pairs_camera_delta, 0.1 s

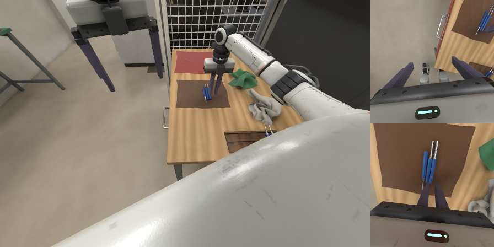R 151 -173 668, 0 62 78, 100 -4 3, 17. L -139 -127 353, 0 58 81, 90 -36 25, 128. Base. Head -26 54. Camera 1361, 0 -58 -81

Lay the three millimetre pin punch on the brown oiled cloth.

R: position x=+22 y=+29 z=-24 rotation rx=+1.5 ry=-0.4 rz=+0.3 | L: position x=-1 y=+0 z=+0 | base forward=+0 left=+0 turn_left=+0.0
